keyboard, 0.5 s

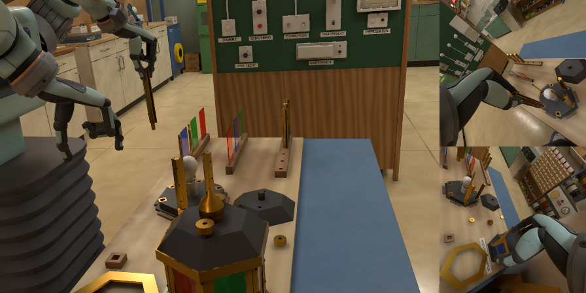R -199 202 568, 0 100 0, 91 0 41, 40, tips 13 3 104, 13 75 105, 5 37 62. L -167 156 887, 1 100 0, -65 1 -76, 0, tips 13 -29 105, 14 -45 106, 6 -37 53. Base. Camera 491, -3 35 94, 100 8 0

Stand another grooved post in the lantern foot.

L> f50 s1
